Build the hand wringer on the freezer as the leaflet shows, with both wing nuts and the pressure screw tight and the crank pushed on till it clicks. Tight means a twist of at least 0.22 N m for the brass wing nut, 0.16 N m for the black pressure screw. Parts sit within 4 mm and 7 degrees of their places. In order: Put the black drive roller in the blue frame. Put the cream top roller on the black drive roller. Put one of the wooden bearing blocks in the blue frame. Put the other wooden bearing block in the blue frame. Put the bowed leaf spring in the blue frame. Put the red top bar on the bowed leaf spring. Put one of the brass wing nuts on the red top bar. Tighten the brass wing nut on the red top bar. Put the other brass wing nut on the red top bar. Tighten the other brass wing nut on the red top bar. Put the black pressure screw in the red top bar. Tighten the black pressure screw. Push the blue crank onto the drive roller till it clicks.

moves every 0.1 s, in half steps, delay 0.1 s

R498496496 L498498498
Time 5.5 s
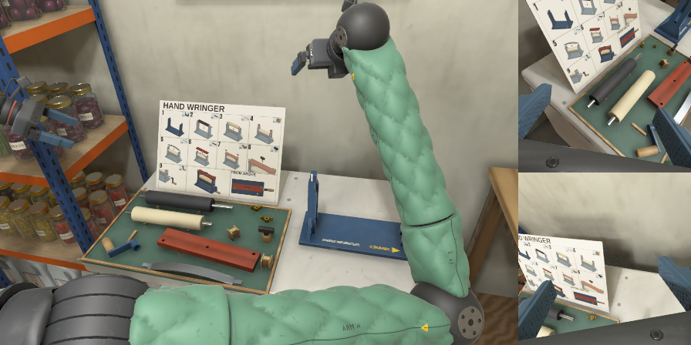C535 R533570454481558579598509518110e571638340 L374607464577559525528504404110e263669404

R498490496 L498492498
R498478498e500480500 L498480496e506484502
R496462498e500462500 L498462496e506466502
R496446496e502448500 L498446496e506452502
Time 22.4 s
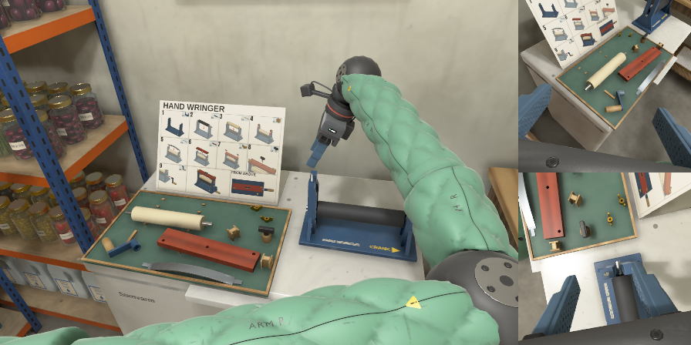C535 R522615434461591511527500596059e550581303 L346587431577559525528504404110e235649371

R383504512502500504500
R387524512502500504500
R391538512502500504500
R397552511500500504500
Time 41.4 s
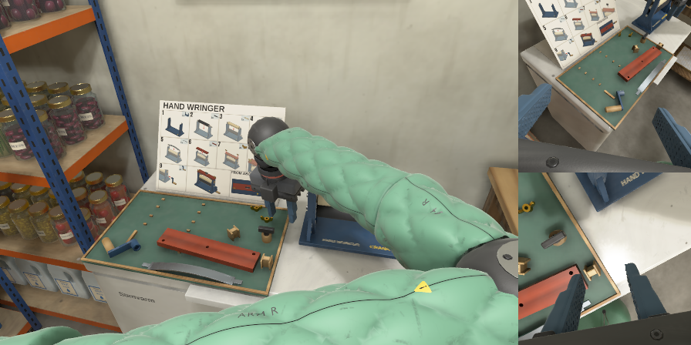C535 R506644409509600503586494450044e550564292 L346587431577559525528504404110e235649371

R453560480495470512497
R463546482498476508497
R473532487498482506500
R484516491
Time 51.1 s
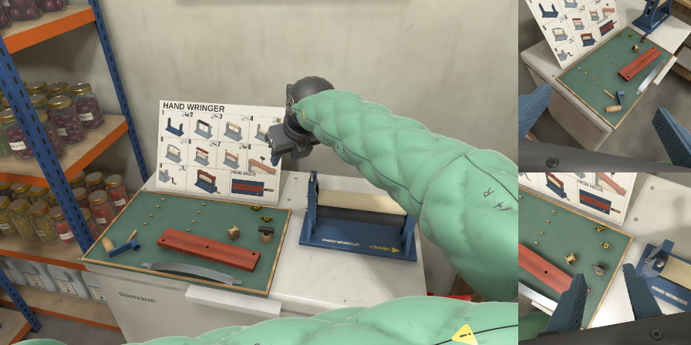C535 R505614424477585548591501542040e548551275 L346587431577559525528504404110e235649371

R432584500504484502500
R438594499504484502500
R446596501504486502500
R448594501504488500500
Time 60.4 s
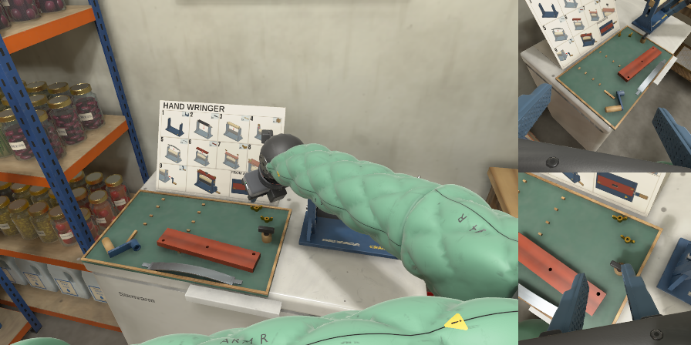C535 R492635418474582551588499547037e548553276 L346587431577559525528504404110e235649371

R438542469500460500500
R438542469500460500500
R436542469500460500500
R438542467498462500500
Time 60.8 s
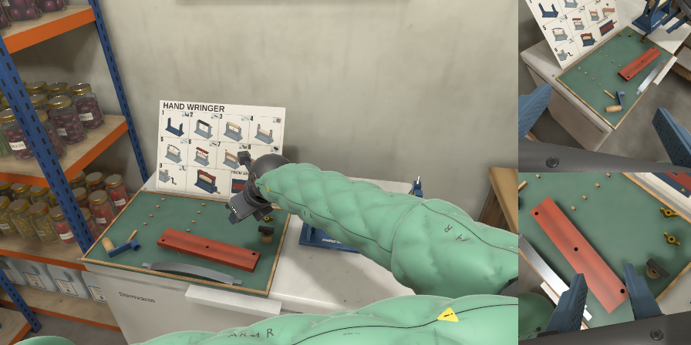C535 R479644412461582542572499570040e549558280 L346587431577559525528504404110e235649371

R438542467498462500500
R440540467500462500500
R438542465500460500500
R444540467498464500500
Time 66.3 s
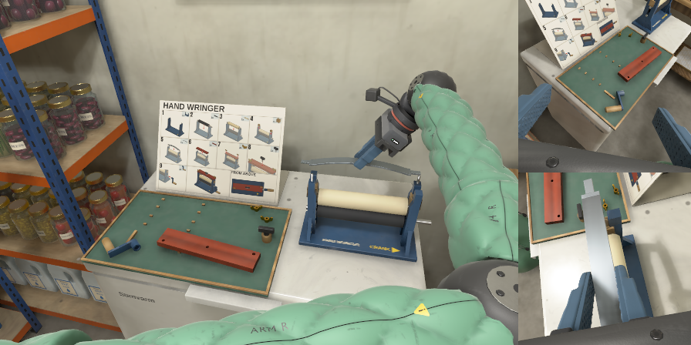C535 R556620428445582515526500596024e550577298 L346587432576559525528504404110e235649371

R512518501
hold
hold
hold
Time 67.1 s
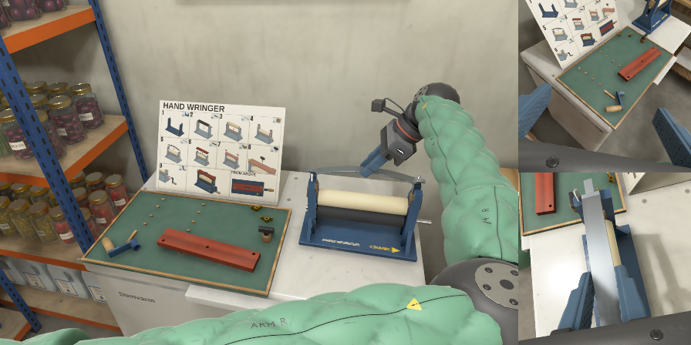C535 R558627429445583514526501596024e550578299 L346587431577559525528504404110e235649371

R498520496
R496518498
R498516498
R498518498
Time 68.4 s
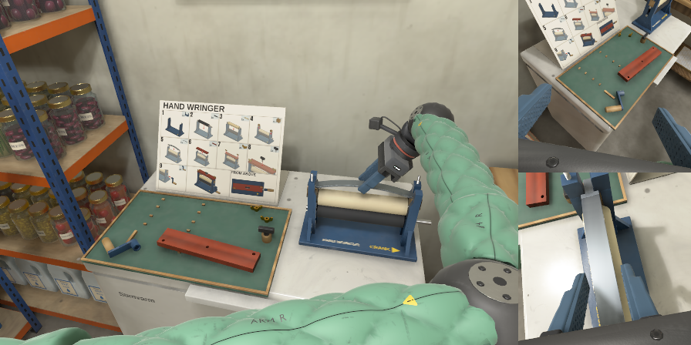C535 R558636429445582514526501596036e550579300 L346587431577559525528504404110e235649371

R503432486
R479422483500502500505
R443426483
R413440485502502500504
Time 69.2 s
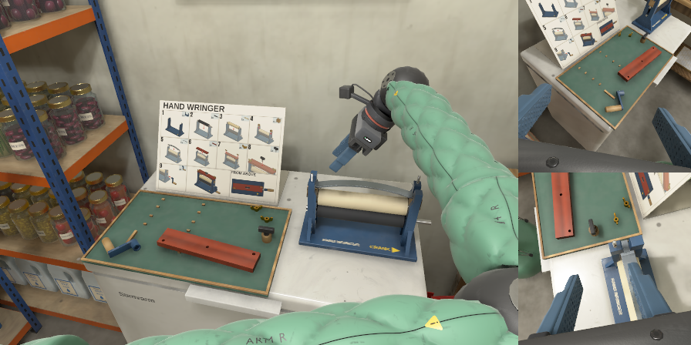C535 R536613424447583516529501596050e551571290 L346587431577559525528504404110e235649371

R391484484502502502500
R391500484502504502504
R391522484
R399540487500502502504
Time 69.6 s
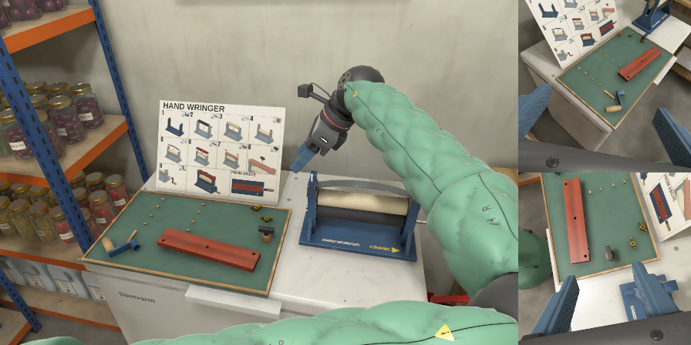C535 R512613421447583518531500595058e551566285 L346587431577559525528504404110e235649371

R407558487500502502500
R415572488500502502503
R425578488500502500500
R429580488500502500500
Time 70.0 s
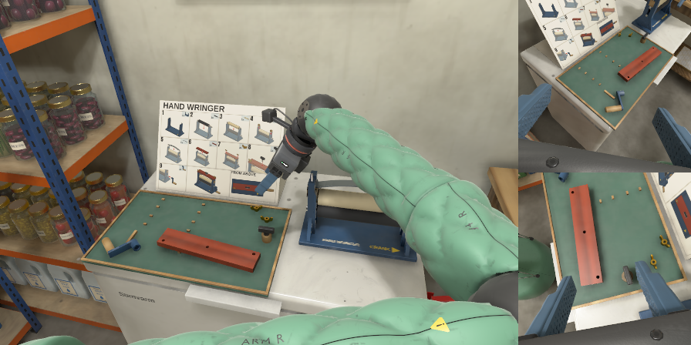C535 R496625420446582518533501595065e551567285 L346587431577559525528504404110e235649371

R429582488502502500500
R427582488502502500505
R427582488500504500500
R430580490500502500503
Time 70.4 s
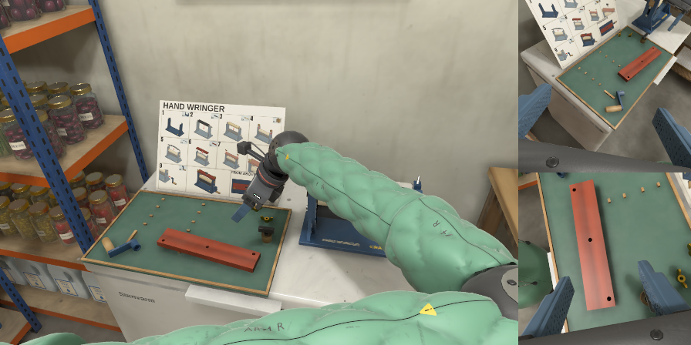C535 R481643418447582519534500594070e551570289 L346587431577559525528504404110e235649371

R434578491500502500500
R438570491
R450552491
R466534492
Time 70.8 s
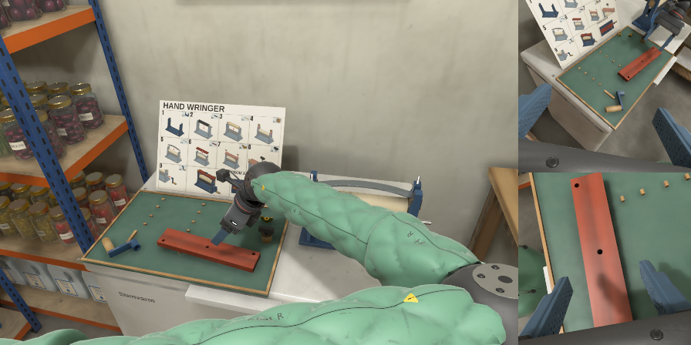C535 R468659417447582519535501594073e551577296 L346587432576559525528504404110e235649371

R482516495
R492504496
hold
hold
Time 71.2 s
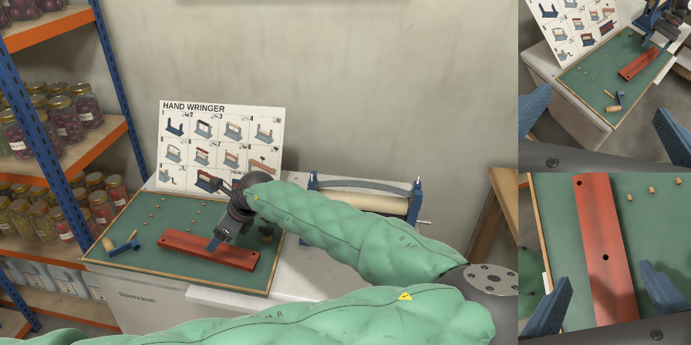C535 R465663416447582520535501593073e550579298 L346587431577559525528504404110e235649371

R488514503502502500500
R478532509
R469542512
R469542512
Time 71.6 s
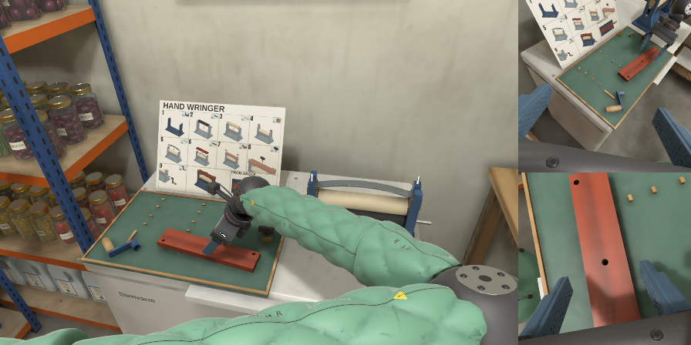C535 R461669418447582521536500593073e550584302 L346587431577559525528504404110e235649371

R472538509
R476530505
R484516503
hold
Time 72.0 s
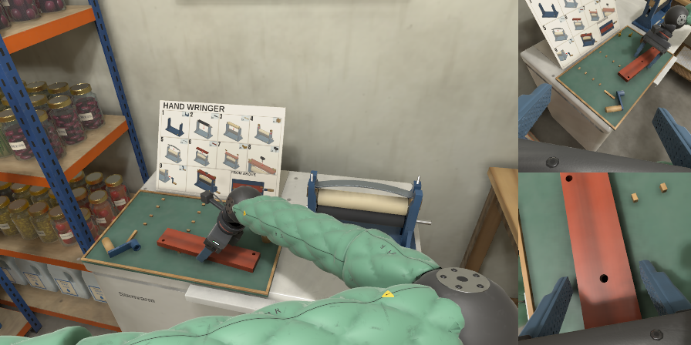C535 R456676420447582521536500593073e549590306 L346587431577559525528504404110e235649371

hold
R500496496500500500460
R498496496500500500460
R498496498500500500460
R498496498500500500460
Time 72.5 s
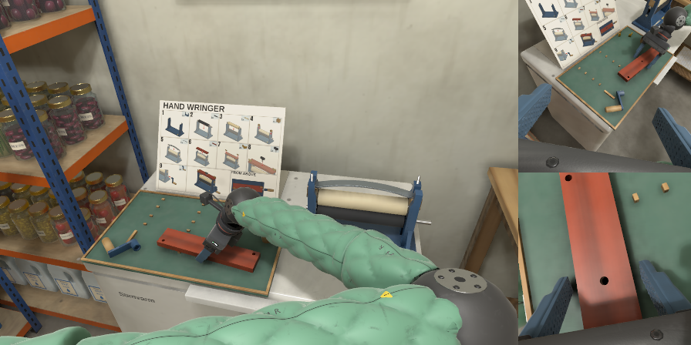C535 R456676420447582521536500593057e549590306 L346587431577559525528504404110e235649371

R500498498500500500490
R498498498502500500490
R498496498502500500490
R498498498500500500500
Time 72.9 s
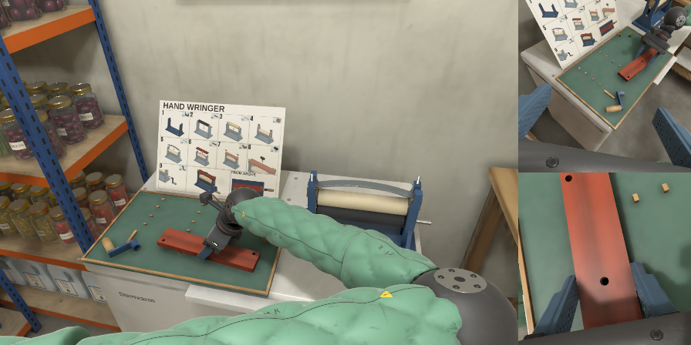C535 R456676420447582521536500593055e549590306 L346587431577559525528504404110e235649371

hold
hold
hold
hold
R500474498
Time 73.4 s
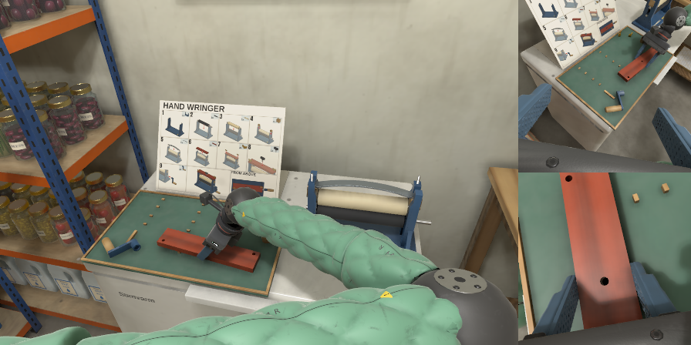C535 R456676420447582521536500593055e549590306 L346587431577559525528504404110e236649371

R502448498
R512420501
R526406501
R542396500500498500500
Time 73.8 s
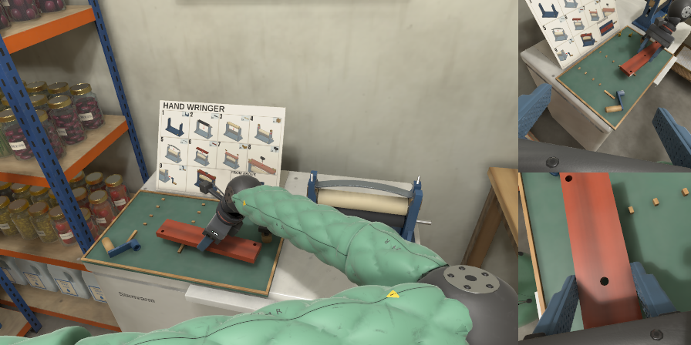C535 R458665420447582521536500593055e550587304 L346587432577559525528504404110e235649371

R552396503
R558394505498498500500
R560394505
R558396503
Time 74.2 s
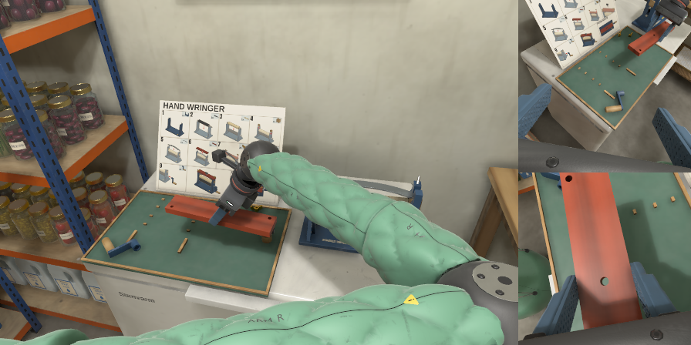C535 R469644421447582520535501594055e550577297 L346587431577559525528504404110e235649371

R562398503500498500500e503494484
R568402506e500502492
R578406506498496500500
R590422507
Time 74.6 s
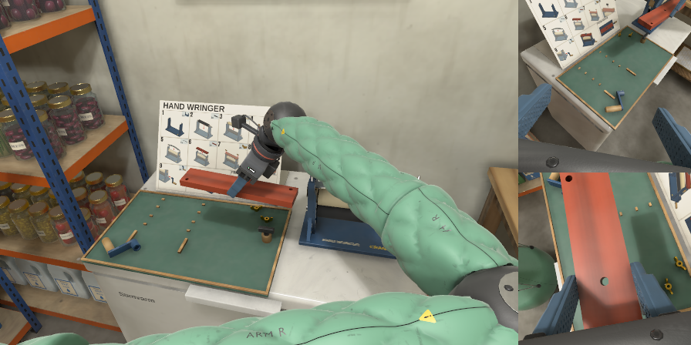C535 R483624422447582519534501594055e551572291 L346587431577559525528504404110e235649371

R596436507
R602454509500498498500
R610466508498496498500
R612486508
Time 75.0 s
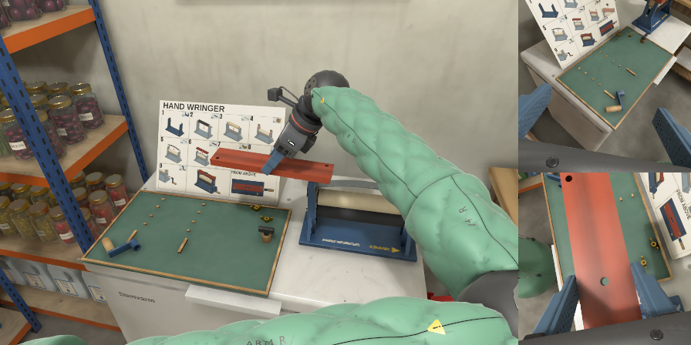C535 R504613424446583517532502595055e551570289 L346587431577559525528504404110e235649371

R616498510498498500500
R612512510498496498500
R614518508
R612522508498498498500
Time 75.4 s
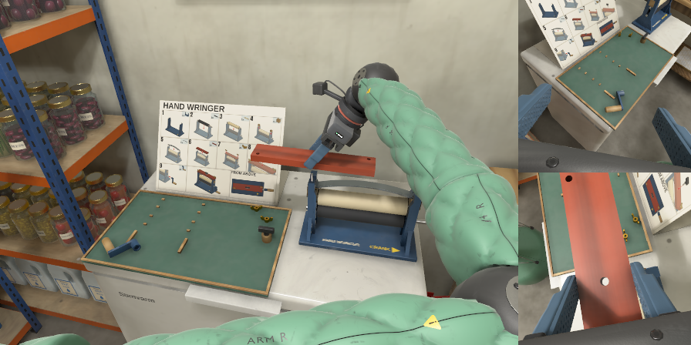C535 R531614427446583514529503596055e551572292 L346587431576559525528504404110e235649371

R612522508498498498500
R606522510498496498500
R596524507
R566528503
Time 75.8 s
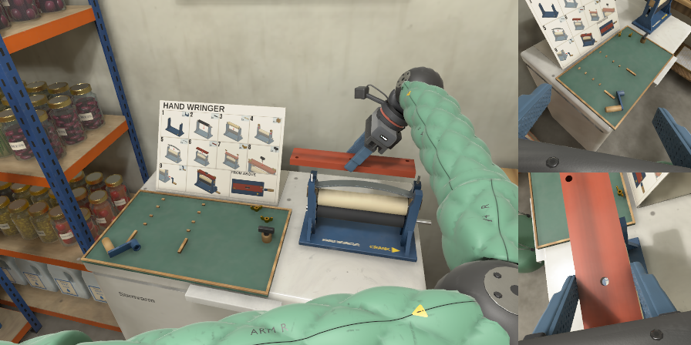C535 R551618428446583512527504596055e550577297 L346587431576559525528504404110e235649371

R534530500
R510520499
hold
hold
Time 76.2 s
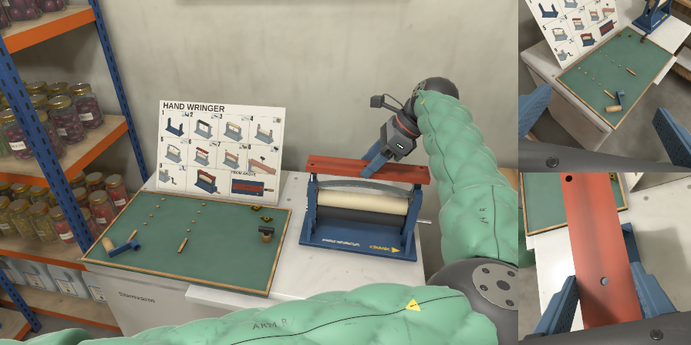C535 R558624429447584512527504596055e550580300 L346587431577559525528504404110e235649371

R498496498
hold
hold
R498506496498498500500
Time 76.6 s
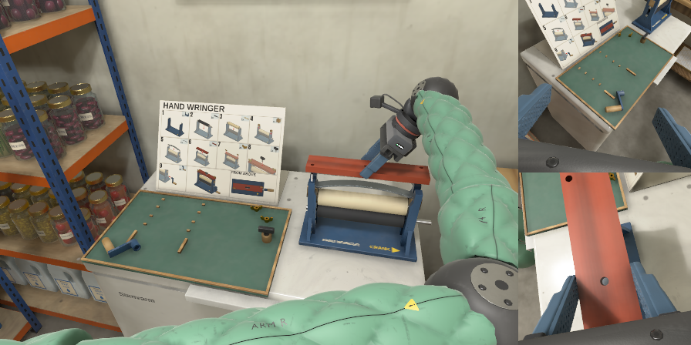C535 R558624429447584512527504596055e550580300 L346587431577559525528504404110e235649371

R498518494
R498524496498498500500
R500522496
R498520496
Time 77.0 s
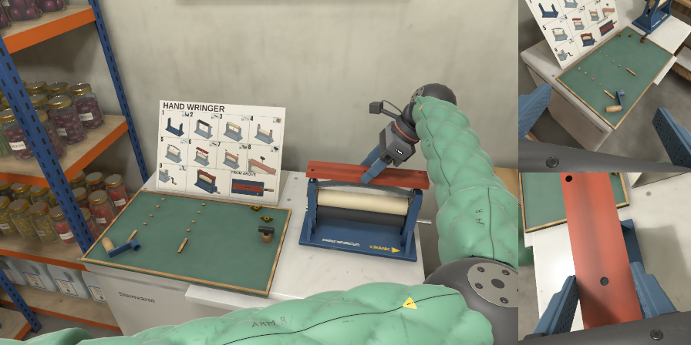C535 R558628429446584510526506596055e550581301 L346587431577559525528504404110e235649371

R498518496500500500512
R498510498
hold
hold
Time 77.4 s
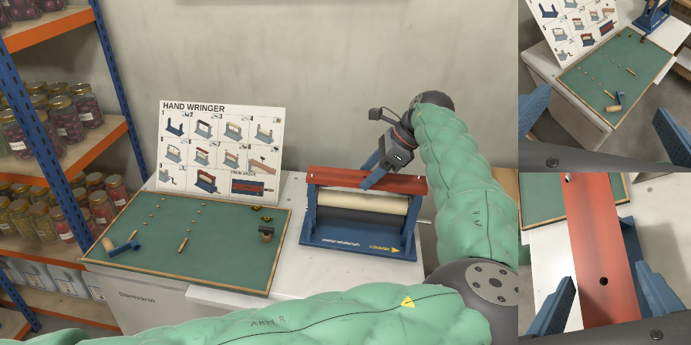C535 R558632429446584510526506596067e550581302 L346587431577559525528504404110e235649371

hold
hold
hold
hold
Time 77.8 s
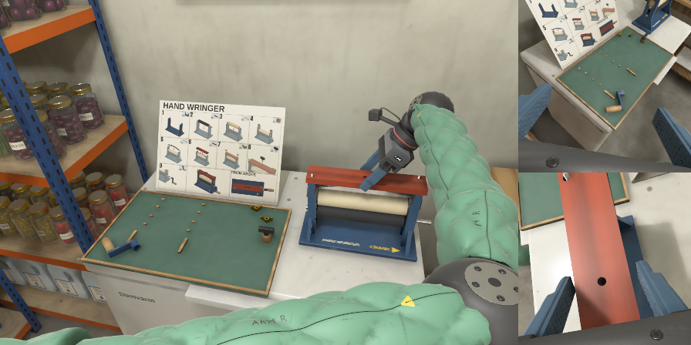C535 R558632429446584509526506596067e550581302 L346587431577559525528504404110e235649371

R506474494
R514454495502500498497
R504432500505500490500
R480424507509500480500
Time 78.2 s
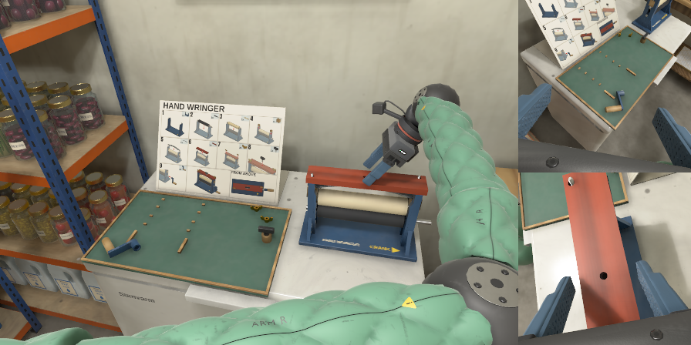C535 R560625429448585511526504596064e550580301 L346587431576559525528504404110e235649371

R449430515512500471495
R425446522514502465489
R406462527512502465500
R400472529510502466494
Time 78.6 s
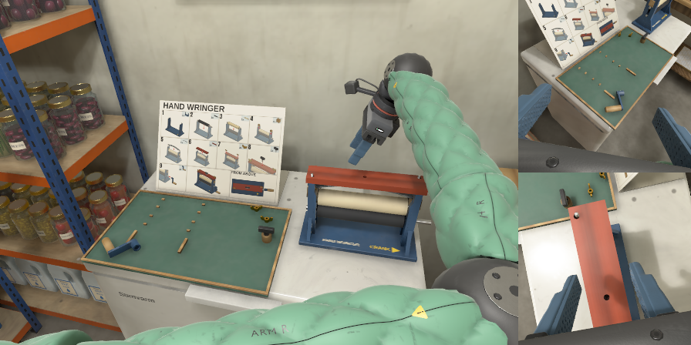C535 R546614434469593518527490596053e550577298 L346587431577559525528504404110e235649371

R396482531504502470500
R394494529497502476495
R394510527495502480500e488554575
R399528525493504482495e484550575
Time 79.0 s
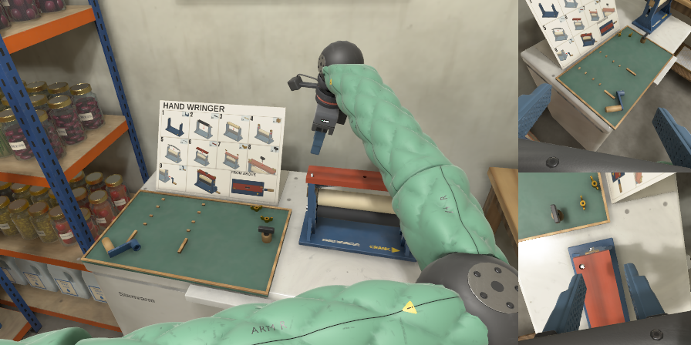C535 R526613440487598518526486596042e549583306 L346587432577559525528504404110e235649371

R407552519491502484500
R423574514489502487497
R441596509488500491500
R456600508490500495500
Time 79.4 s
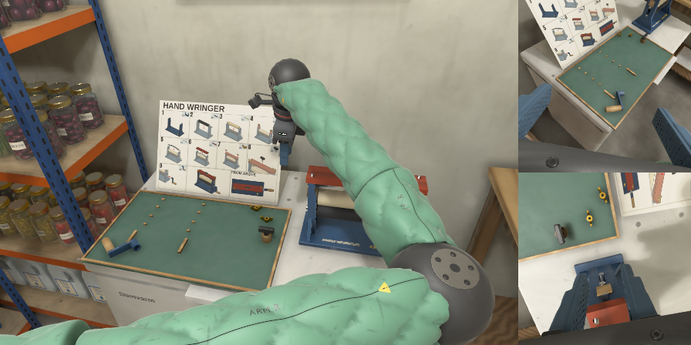C535 R511625444497599512526489596034e547589315 L346587431577559525528504404110e235649371

R462608504490500497500
R462606504490500497496
R464600504490500497500
R466590504490500497500
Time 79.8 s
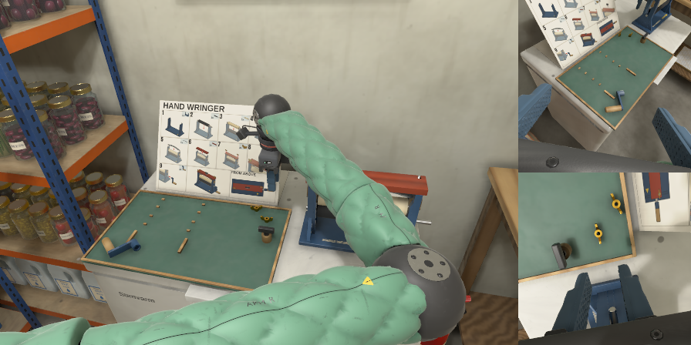C535 R502650446499600504526497597030e543599323 L346587431576559525528504404110e235649371

R472570503492502498500
R480546501
R490522499498500498500
R496504498
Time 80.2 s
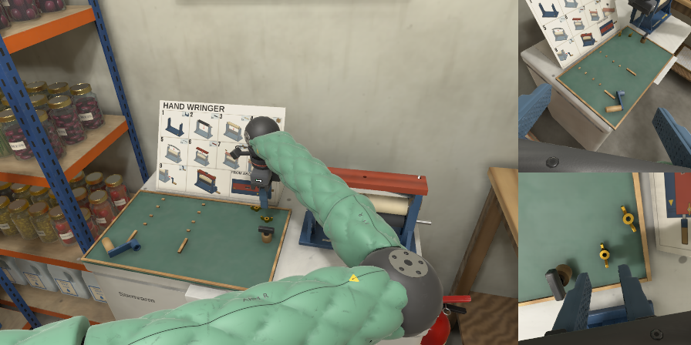C535 R498662446500600499526501596030e541604327 L346587431577559525528504404110e235649371

hold
hold
R498518498
R498540498502502502500
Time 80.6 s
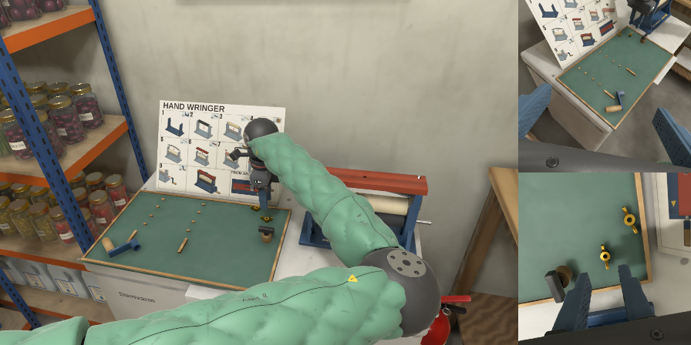C535 R498662446501600499526501597030e541605327 L346587431577559525528504404110e235649371

R498556498
R500552498
R498550498
R498538498
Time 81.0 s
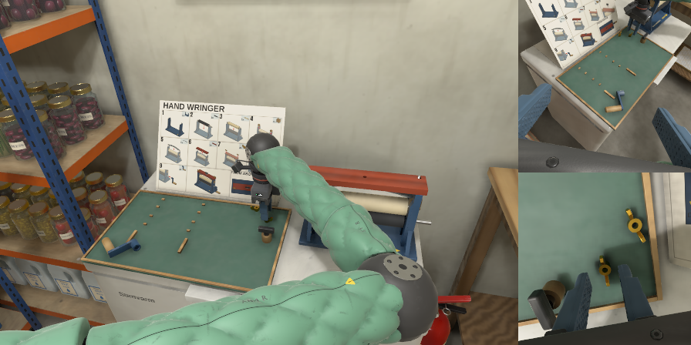C535 R498675447499600500527500596030e541608327 L346587431576559525528504404110e235649371

R498520498
R498506498
R498496498
R498496498500502500470
hold
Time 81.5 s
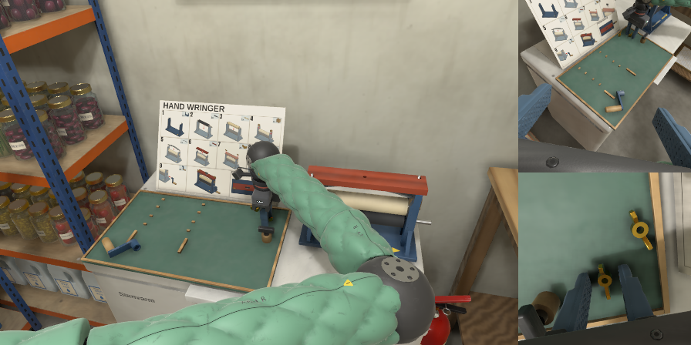C535 R498678447500600500527500596030e540609327 L346587431577559525528504404110e235649371

hold
hold
hold
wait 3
R498474498
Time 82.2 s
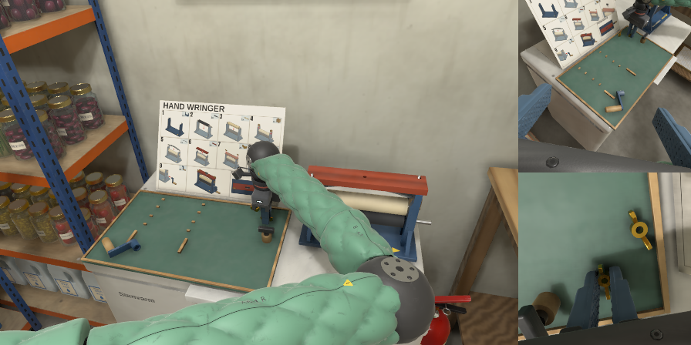C535 R498678447499600500528500596013e540609328 L346587431577559525528504404110e235649371

R500448498
R502420496
R504406494502502498500
R510392495502504498500
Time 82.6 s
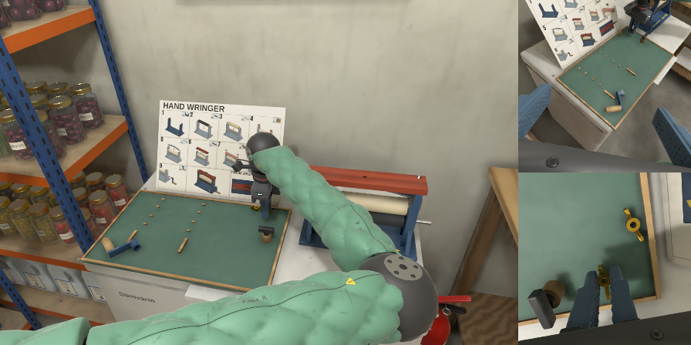C535 R498667447500600500528500596013e542605326 L346587431577559525528504404110e235649371

R514386495502506498500
R516384495502506500500
R516386495502506500500
R516384495502506498500
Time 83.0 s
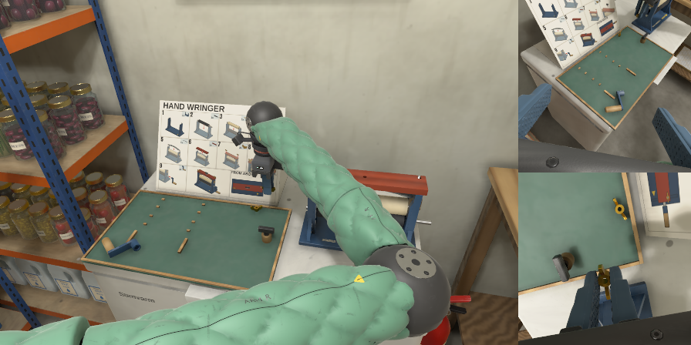C535 R501645446500600502532498595013e543599325 L346587431577559525528504404110e235649371

R516384495502508498500
R522388491502510498500
R535390490504514498500
R557402485506520496500
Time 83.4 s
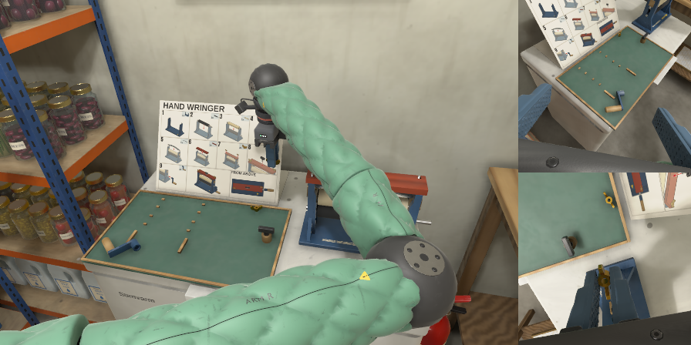C535 R506622445502600504538496593013e544594325 L346587431577559525528504404110e235649371

R575422482508528496500
R591450479510534497500
R597474477510536497500
R603488475510538497500
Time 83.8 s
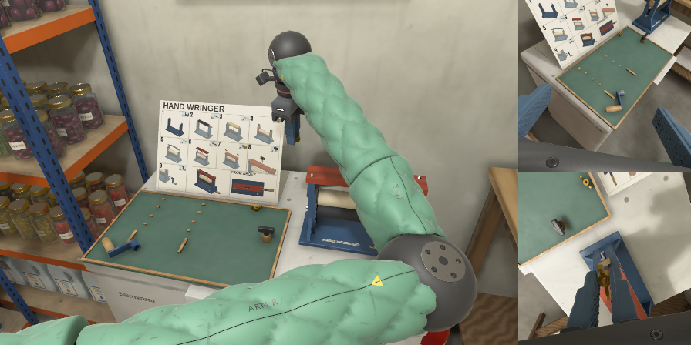C535 R520609442504600508553491584013e546590319 L346587431577559525528504404110e235649371

R604496473508538496500
R602504473506538498500
R604508473504538500500
R604514471500538502500
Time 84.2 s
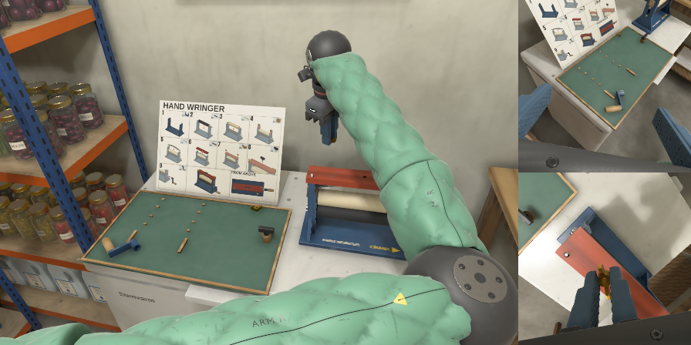C535 R544609437509599512576485564013e549582306 L346587431577559525528504404110e235649371

R600516471498538504500
R598520471496538506500
R598522471496538508500
R594524473493536510500
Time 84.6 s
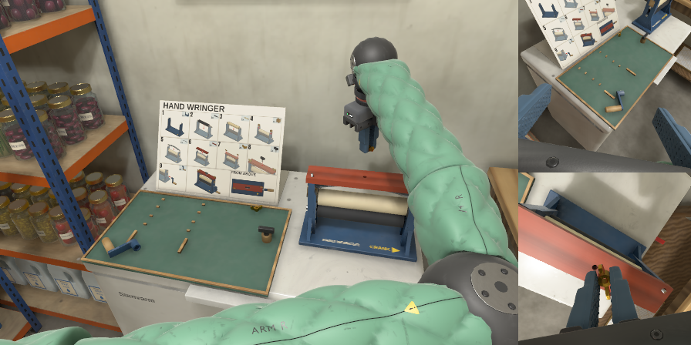C535 R565614431508599507591490541013e550580302 L346587431577559525528504404110e235649371

R596524471493538510500
R587522475494534508500
R577522476494530506500
R551526483496520504500
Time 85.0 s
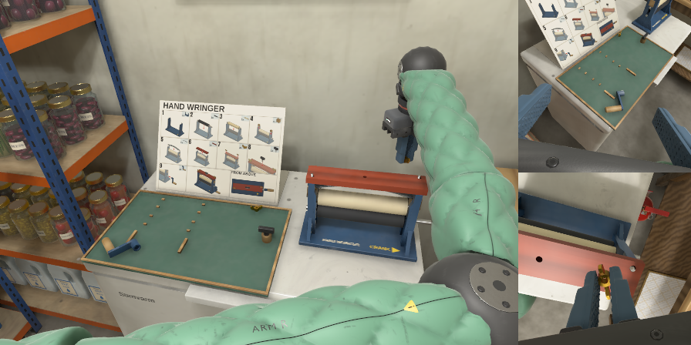C535 R585619426501600502599498517013e550582304 L346587431576559525528504404110e235649371

R529528487498512502500
R508516494
R500504496
hold
